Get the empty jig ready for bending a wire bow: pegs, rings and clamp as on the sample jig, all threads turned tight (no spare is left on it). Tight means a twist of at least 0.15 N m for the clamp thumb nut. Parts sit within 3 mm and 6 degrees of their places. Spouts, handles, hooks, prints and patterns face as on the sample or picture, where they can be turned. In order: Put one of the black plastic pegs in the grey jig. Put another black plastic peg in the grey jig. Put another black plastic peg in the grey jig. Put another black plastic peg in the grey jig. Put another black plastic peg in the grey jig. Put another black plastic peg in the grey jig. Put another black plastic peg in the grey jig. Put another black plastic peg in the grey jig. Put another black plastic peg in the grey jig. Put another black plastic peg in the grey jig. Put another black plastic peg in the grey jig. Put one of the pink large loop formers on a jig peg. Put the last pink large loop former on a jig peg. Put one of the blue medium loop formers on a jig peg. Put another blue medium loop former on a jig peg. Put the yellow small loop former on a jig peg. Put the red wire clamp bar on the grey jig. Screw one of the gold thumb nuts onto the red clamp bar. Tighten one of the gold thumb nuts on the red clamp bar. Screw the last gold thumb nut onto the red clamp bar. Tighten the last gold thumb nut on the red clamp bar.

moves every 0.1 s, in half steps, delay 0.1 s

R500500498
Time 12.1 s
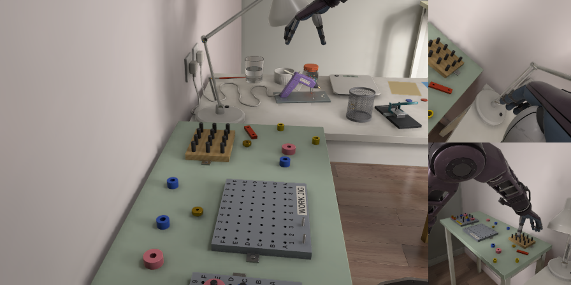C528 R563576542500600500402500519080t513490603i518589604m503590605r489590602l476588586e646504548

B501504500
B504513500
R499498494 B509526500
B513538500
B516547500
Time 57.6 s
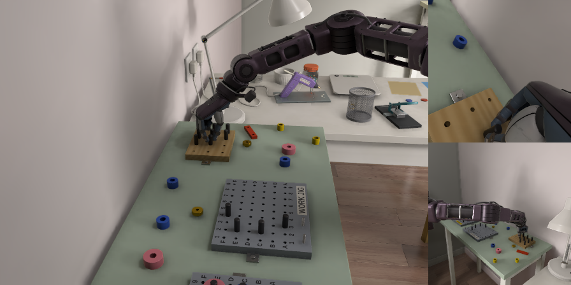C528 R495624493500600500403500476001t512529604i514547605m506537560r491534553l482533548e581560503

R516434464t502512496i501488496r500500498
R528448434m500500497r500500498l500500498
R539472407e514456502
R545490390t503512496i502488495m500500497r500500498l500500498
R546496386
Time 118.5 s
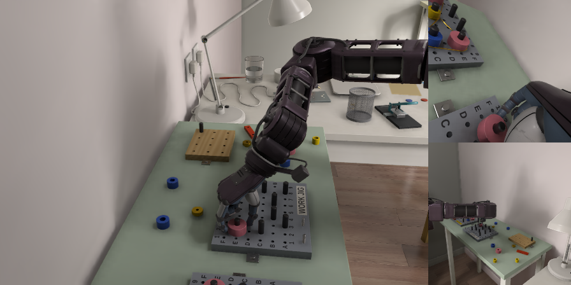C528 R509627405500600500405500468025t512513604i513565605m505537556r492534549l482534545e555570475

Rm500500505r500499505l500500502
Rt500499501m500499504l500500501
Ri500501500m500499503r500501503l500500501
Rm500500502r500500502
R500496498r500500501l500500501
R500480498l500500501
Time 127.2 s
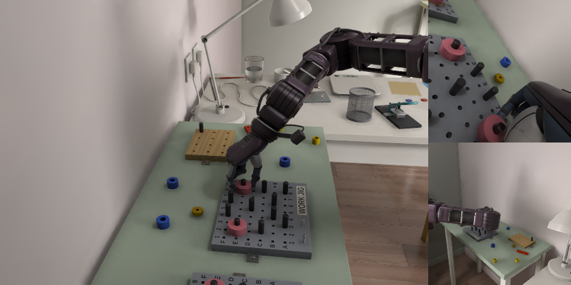C528 R513627439500600500405500468021t512516605i512562605m505538553r491535547l482535542e576571500

Rt500494500i500506500m500499502r500500501l500499501
Rt500495500m500499505l500498504
Rt500498500i500502500m500498506r500499505l500499503
Rm500499506r500499504l501499505
Rm500500505
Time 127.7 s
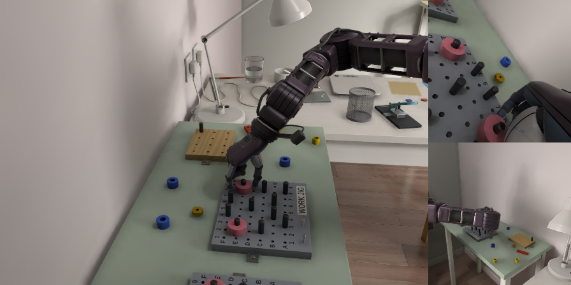C528 R513627439500600500405500468027t512512605i512567605m505536559r491534551l482534546e576571500

Rr500500502l501499503
Rr500500502l500499502
Rl500500501
Rr500500502l500500501
R502496498
R502480498
R500462498r500500501
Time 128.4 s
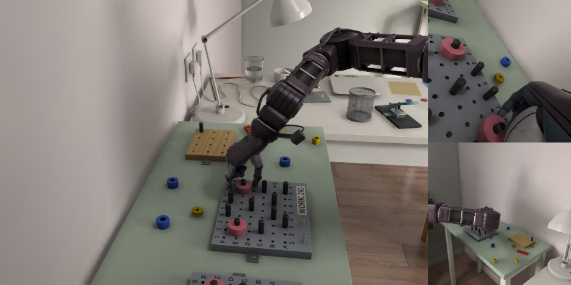C528 R514627439500600500405500468027t512512605i512567605m505536562r491534555l482533550e576570500

R493450493500498500500t501506500i501495500
R480450486t500503500i500497500
R450462470502496500500t500505500i500495500e460474469
R422478453502496500500t500499500i500501500e437482443
R402492441500494500500t500499500i500501500e427492426
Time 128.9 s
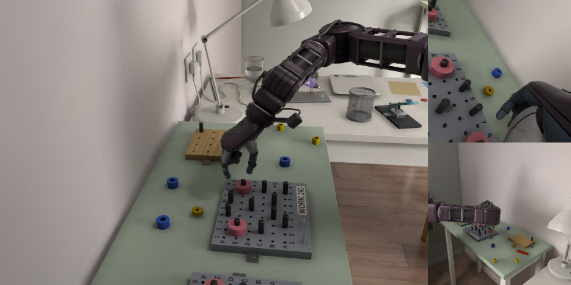C528 R507617435500600500406500466021t512516605i513562605m505536562r491534555l482533550e569564494

R398498440500494502500
R398500440500494502500
R400498440500496502500
R404508443500496502500
R415520450500496502500
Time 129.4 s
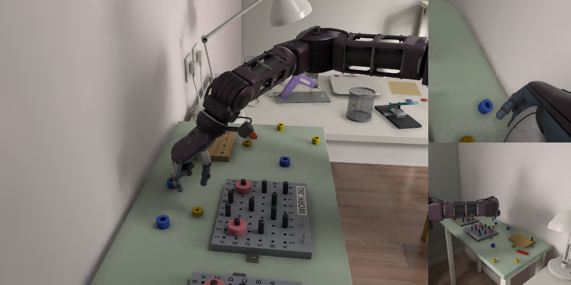C528 R482616421501600500408501462023t512515605i513564605m505536562r491534555l482533550e553566471

R444534467500496502500
R474540483
R493528495
hold
hold
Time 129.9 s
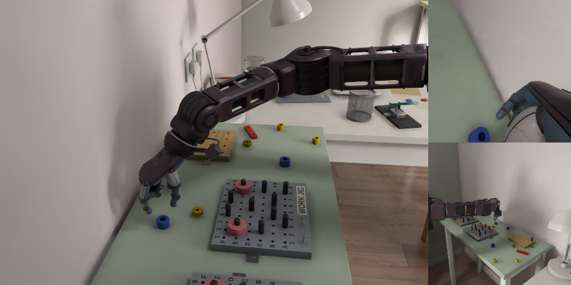C528 R472623415500600500408500460023t512514605i513564605m505536562r491534555l482533550e549571460

R502500498
hold
R502510500t500504500i500497500
R502526500t501509499i501492499m500500498r500500498l501500499
R500536500t500504500i500497500m500501500r500499500l501500500
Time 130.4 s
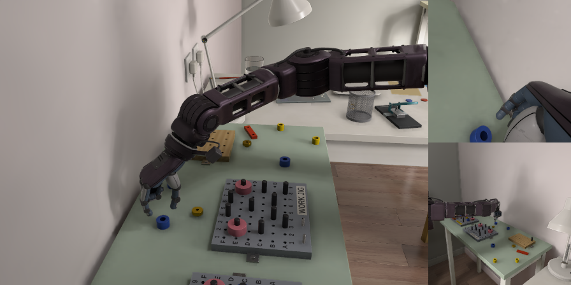C528 R472626415500600500408500460018t513518605i513561605m505536562r491534555l482533550e549573460

R502538498t500499500i500501500m500500501r500500501
R502526498t500503500i499497500r500500501l500500501
R502516498
Rt500505500
Rt500502500i500498500
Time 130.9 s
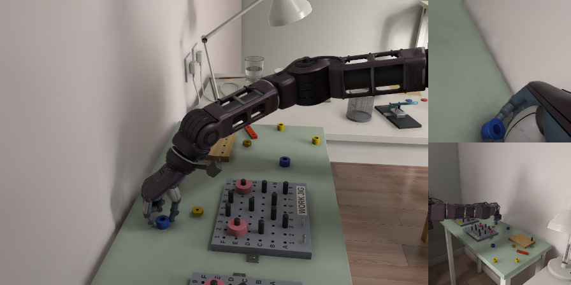C528 R471632415500600500408500460013t513522605i512558605m505536563r492534556l482533550e549576459

Rt500504499i501496499m500500499l500500499
Rt501508498i502492498m500500498r500500498l500500498
Rt501511497i502488497m500500497l501500498
Rt501511497i501489497m500500497r500500497l501500498
Rt501511497m500500497l501501498
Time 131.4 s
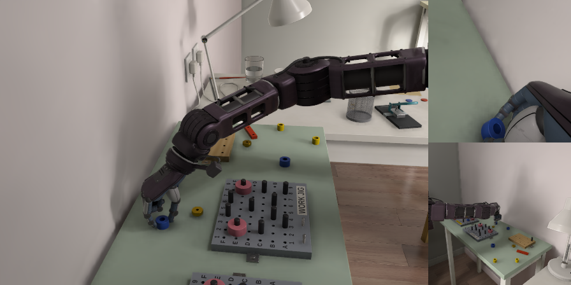C528 R471632415500600500408500460011t513523604i513556605m505536560r492534554l482533548e549576459

R502496498m500500497r500500498
R502478498r500500498l500500498e499482504
R504456498m500500497r500500498l500500498e499472510
R512436497500496500500e500460520
R523428493500494500500m500500497r500500498l500500498
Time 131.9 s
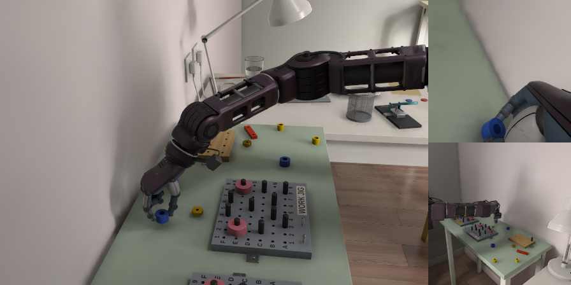C528 R472625415500600500409500459011t513523604i513556605m505537556r492534551l482533545e549571461

R555442485500492500500
R584464478500490500500
R606486475500490500500m500501499r500501498l500501499
R613494472500490498500e525486553
R615498470500490498500e524488545
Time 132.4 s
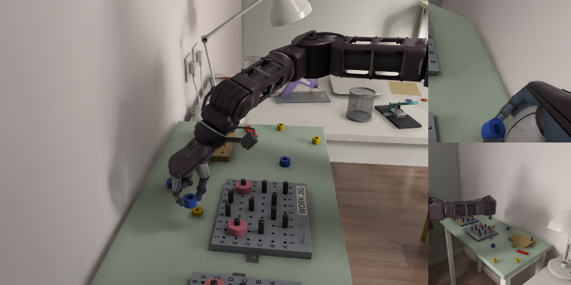C528 R492616411499600500412499452011t513523604i513556605m505537553r492534548l482534544e554565474

R615502470500488498500
R613502470500488498500
R606506473500490498500
R576514479
R547520486500496500500
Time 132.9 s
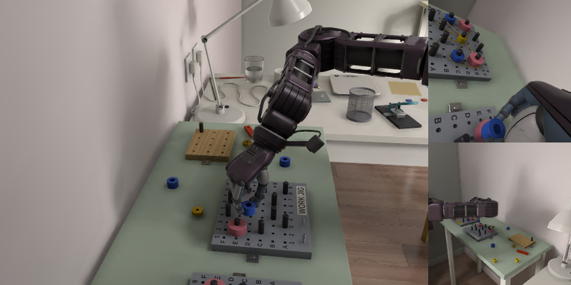C528 R517617404499600500416499445011t513523604i513556605m505537553r492535548l482534543e558566481

R519516492
R505508495500498498500
R502502498
hold
hold
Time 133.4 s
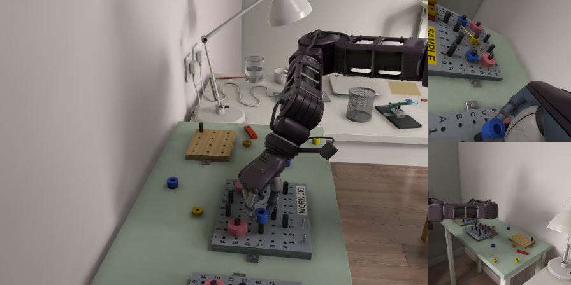C528 R520620404500600500417500444011t513523604i513556605m505537553r492535548l482534543e559568482

hold
R502500498
R502504498
R502508498
R502510498
R502510498
R502510498
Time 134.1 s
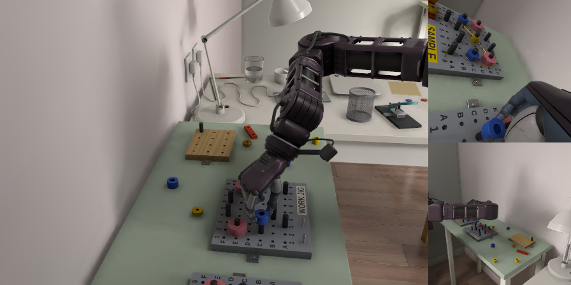C528 R520621404500600500417500444011t513523604i513556605m505537553r492535548l482534543e559569482

R502510498
R501510496
R501510496
R502510498
R502510498e500502498
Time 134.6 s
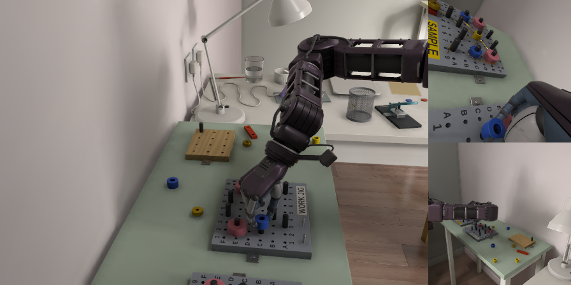C528 R520624404500600500417500444011t513523604i513556605m505537553r492535548l482534543e559571481

R500510498e500500500
R500510498
R502510498
R502510498
R502508498t500506499i501495499
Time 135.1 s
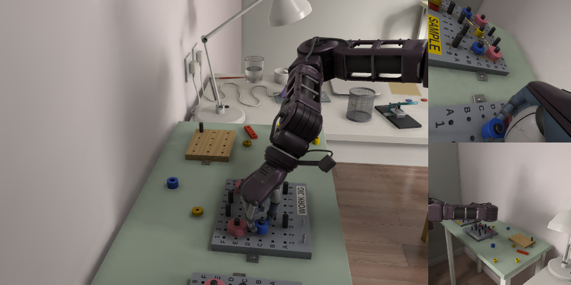C528 R520627404500600500417500444011t513523604i513556605m505537553r492535548l482534543e559572481

Rt499500500i500499500
R502502498t500498500i500502500
Rt500496500i500504500
Ri500503500
Rt500497500
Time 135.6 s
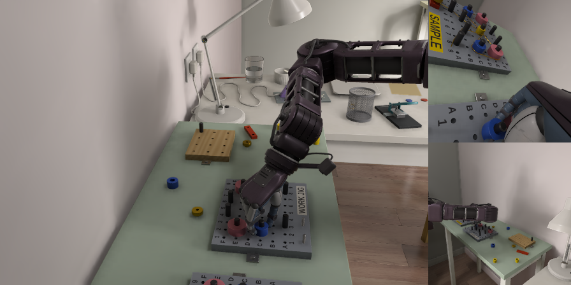C528 R520628404500600500417500444016t512520604i513559605m505537553r492535548l482534543e559572481

Rm500499504r500499502l500500502
Rt500498500m500499506r500499505l500499503
Ri500501500m500499506r500500504l501498503
Rm500500505r500500503l501499504
Rm500500504r500500502
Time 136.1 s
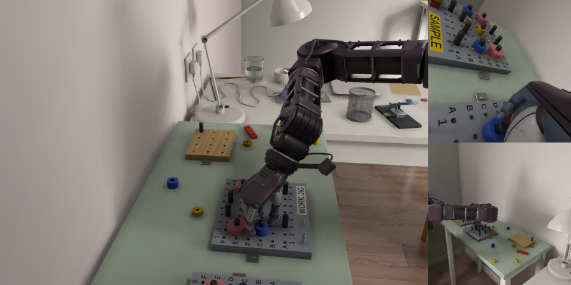C528 R520628404500600500417500444019t512517604i512561605m505536560r492534552l482533547e559572481

hold
Rr500500502l500500502
R500496498
R500482498r500500502
R500464500t500497500i500503500
R498452502
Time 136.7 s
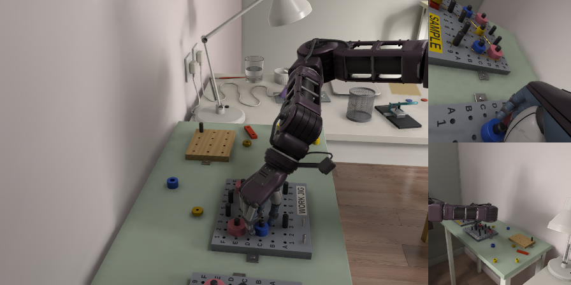C528 R520626404500600500417500444019t512517604i513562605m505536562r492534555l482533550e559570481

R491450509i500502500
R467460530
R444476555
R428488571e517480524
R423496576
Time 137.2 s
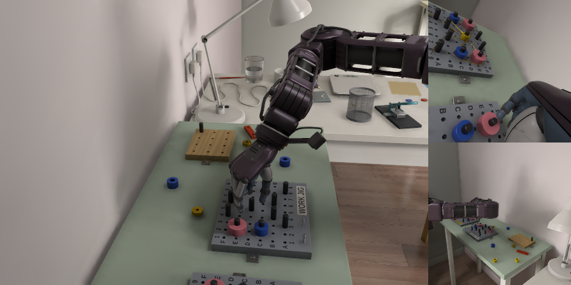C528 R512616412501600500417500444023t512514604i512564605m505536562r492534556l482533550e562564486

R421498578
R421500578
R423500578
R423500578
R421498578
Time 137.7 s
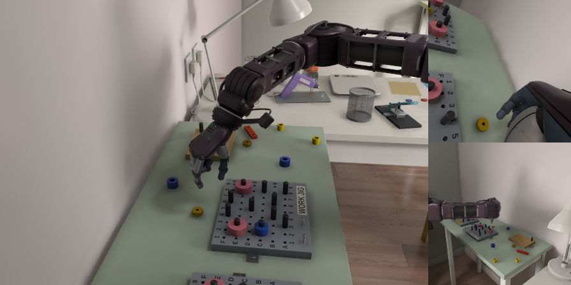C528 R492616432501600499417500444023t512514604i512564605m505536562r492534556l482533550e562565487

R423500578
R428510573502500502500
R437520562
R458532539
R482538516
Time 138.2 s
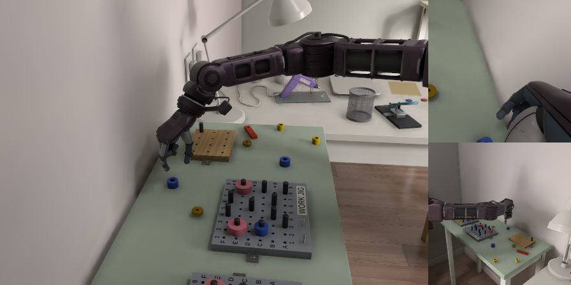C528 R474619450501600499417500444023t512514604i512564605m505536562r492534556l482533550e556571478

R497526504
hold
R502500498
hold
hold
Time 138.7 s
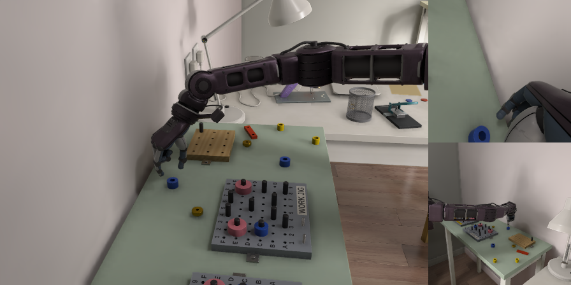C528 R473624451500600500417500444023t512514604i512564605m505536562r492534556l482533550e556573476

R502516498t500503500i500498500
R502532500t501508499i501493499m500500499r500500499l500500499
R502540498t500503500i500498500m500501500r499500500l500500499e501516492
R502532498t501506499i501495499m500500499r500500499
R502520498t500503501i500498501m500500501r500500501l500500501
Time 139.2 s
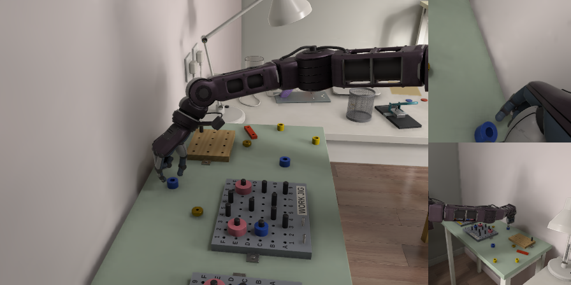C528 R473630451500600500417500444017t513519604i513560605m505537562r492533555l482533549e556576475

R502510498l500500501
Rt499500501i499498501
Rt500502499i500498499
Rt501507498i501494498m500500498r500500498l500500498
Rt501511497i501491497m500500497l501500498
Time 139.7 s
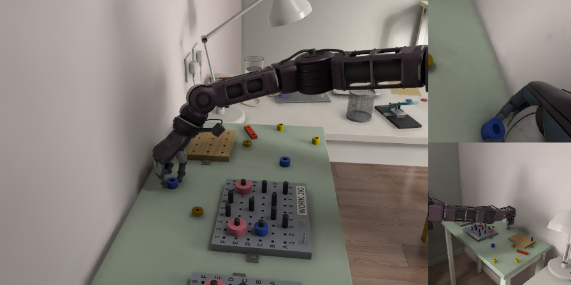C528 R473632451500600500417500444013t513521605i513558605m506536562r492534556l482533550e556577475

Ri501491498r500500497
Rt500511497i501490498m500500497l501500498
Rm500500497r500500498
R502486498r500500498l500500498
R502466498i502489497m500500497r500500498l500500498
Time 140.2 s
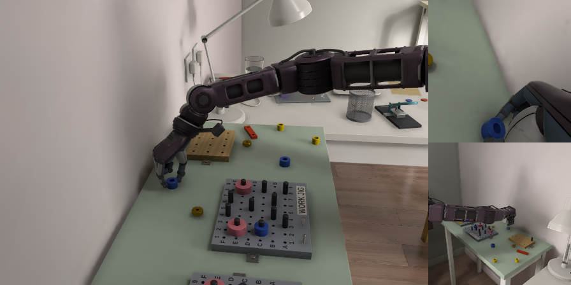C528 R473632451500600500417500444011t513523604i513557605m506536558r492533552l483533547e556576475

R508442497
R519426494t501510498i501489497m500500497r500500498l500500498
R545430486
R578456478e551460574
R605480471m500501499r500501498l500501499e564466581
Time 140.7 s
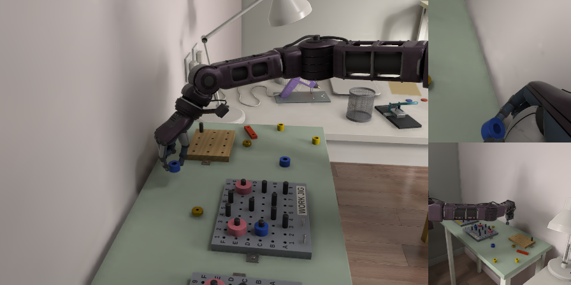C528 R479618450500600500417500444011t512523604i513557605m506536554r492533550l482533545e562567486

R617494468
R619498465
R620500463
R619502465
R617502466m500501499r499501499l500501499e551496538
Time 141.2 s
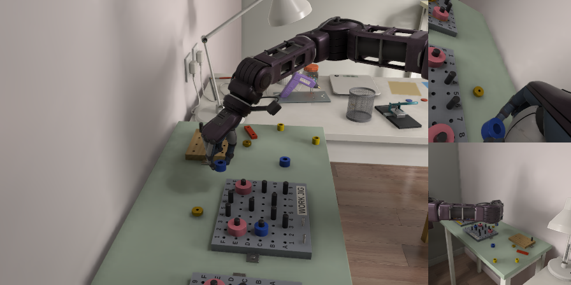C528 R507616442499600501417500444011t512523604i512557605m506537553r492534548l482534544e577564501

R597508472e540498527
R566518480
R533520488
R513514494
R504504498
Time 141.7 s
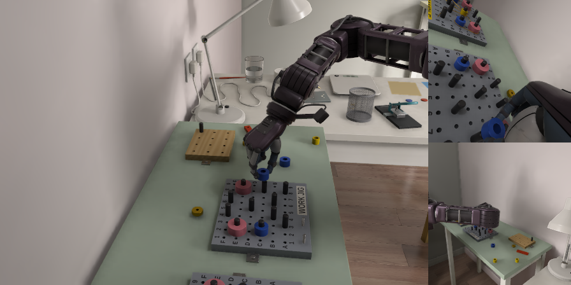C528 R525619437500600500417500444012t513523604i512557605m506538552r491535547l482535543e583565504

hold
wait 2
R502500498
R502502498
R502506498
R502508498
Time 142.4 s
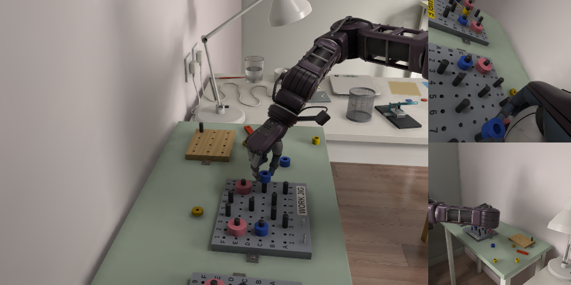C528 R525620437500600500417500444012t513523604i512557605m506538552r491535547l482535543e583565504

R502510498
R500510498
R500510498
R500510498
R502510498
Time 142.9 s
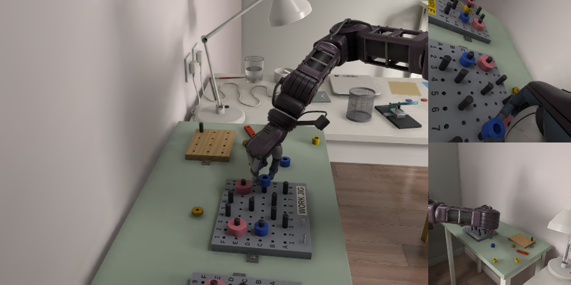C528 R525623437500600500417500444012t513523604i512557605m506538552r491535547l482535543e582567504

R502510498
R502510498
R500510500
R500510498
R500510498
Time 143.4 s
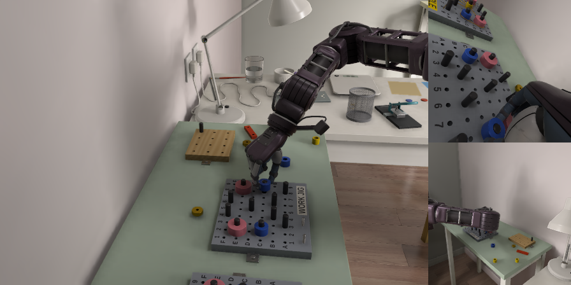C528 R525626437500600500417500444012t513523604i512557605m506538552r491535547l482535543e582568504

R502510498
R502508498t500508498i501492498r500501500
R502506498t500503499i500497499
Rt500499500i500501500r500499500
Rt500497500i500503500r500499500
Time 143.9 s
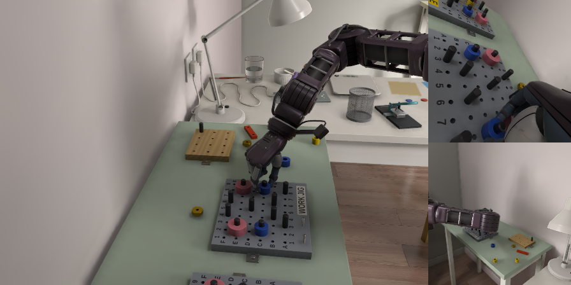C528 R525628437500600500417500444013t512522604i512558605m506538552r491535547l482535543e582570504

Rt500497500i500503500
hold
Rt500497500m500499503r500500502l500500501
Rm500499505r500499503l500499503
Rr500501504l501498504
Rm500500505r500500505l501499504
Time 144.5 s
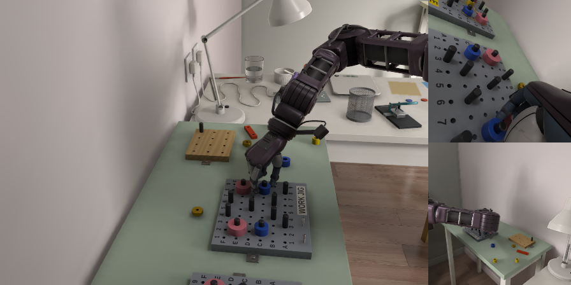C528 R525628437500600500417500444018t512518604i512561605m506537557r491534550l482534545e582570504

Rt500499500i500501500m500500505l500500503
Rr500499503l500500502
Rr500500502
Rl500500501
R500490498m500499501r500500501l500500501
R500472498
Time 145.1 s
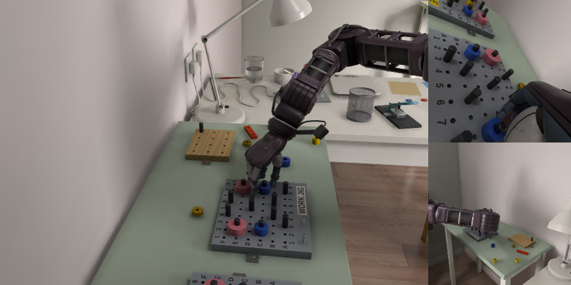C528 R525627437500600500417500444019t512517604i512562605m506537561r492534555l482533549e582569504

R504454503t501503500i501498500
R511446511t501508499i501494500m500500498r500500499l501500499
R526454535t501502500i501499500m499500500r500499500l501500501
R546472565t500498500i500501500r500500501
R561488589m500500501r500500501
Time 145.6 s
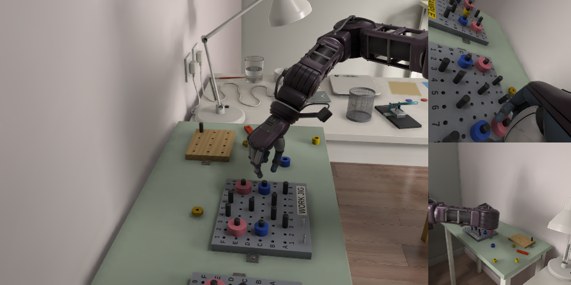C528 R528617442500600500417500444013t513522604i513559605m505536561r492533555l482533549e591564509

R566494599
R568498598
R568500598
R566500599
R566500599
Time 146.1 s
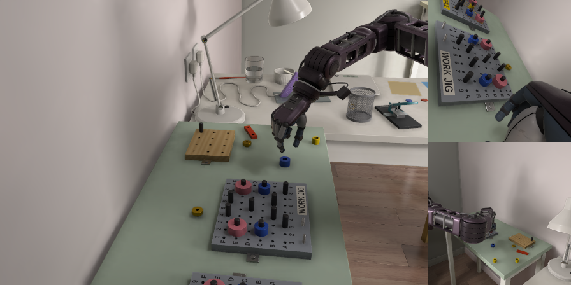C528 R545616467500600500417500444018t512518604i513561605m505536562r492534556l482533550e622564516

R567500601
R566500599
R564504597
R562512591
R549526573
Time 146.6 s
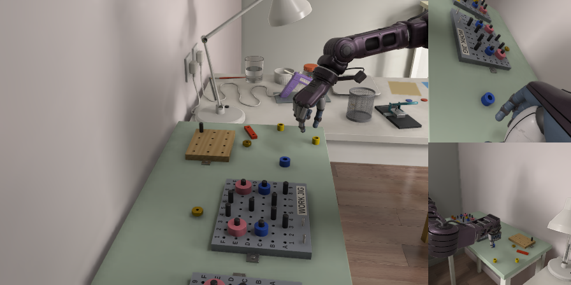C528 R562617492500600500417500445018t512518604i513561605m505536562r492534556l482533550e646563512

R527540541
R508538515
R500520502
hold
hold
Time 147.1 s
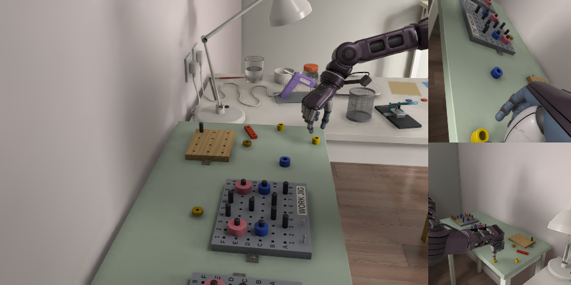C528 R567624500500600500417500444018t512518604i513561605m505536562r492534556l482533550e648563511

hold
hold
hold
R498500498
R496500497
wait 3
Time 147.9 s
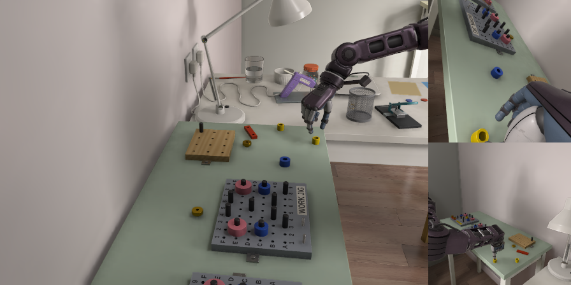C528 R566624500500600500417500444018t512518604i513561605m505536562r492534556l482533550e648563512

R500516500
R500534500t500505500i500497500r500500499l500500499
R500540500t500501500i499498500l500499500
R500534498t500504500i500497500l500500499
R500522498t500503500i500497500l500500501
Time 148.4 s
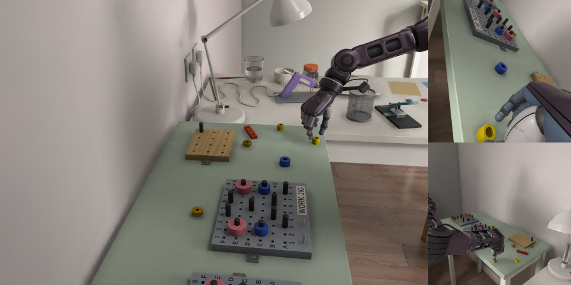C528 R566630500500600500417500444014t513520604i513559605m505536562r492534555l482533550e646563512

R500510498i500497500
Rt500503500i500497500r500500501
Rt500503500i500497500
Rt500503500i500497500
Rt500503500i500497500l500500499
Rt500501500i500499500
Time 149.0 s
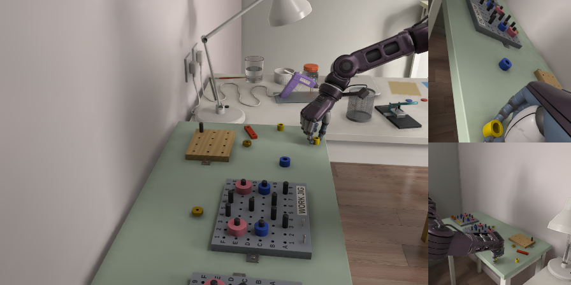C528 R567632500500600500417500444008t513525605i513555605m506536562r492534556l482533550e646563512

Rt501506498i501494498m500500499r500500498l500500498
Rm500500497l500500498
R500488498t500507498i501493498r500500497l501500498
R500470498m500500497l501500498
R497448494m500500497r500500498l501500498
R492432487r500500498l500500498
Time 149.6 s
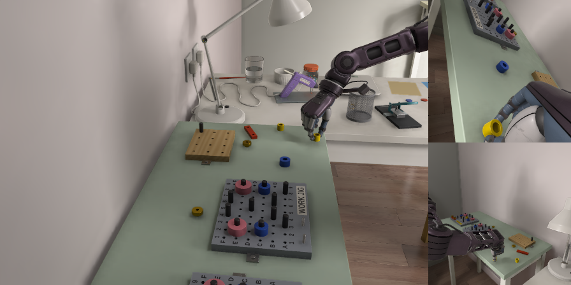C528 R566626500500600500417500444007t513526604i513554605m506536558r492534553l483533547e647563512

R480434466t501507499m500500497r500500498l500500498
R463452442t501507498i501493498r500500498l500500498
R448474420m500500498r500500498
R440490409t501508498m500501498r500501498l500501498
R440498403i501492498
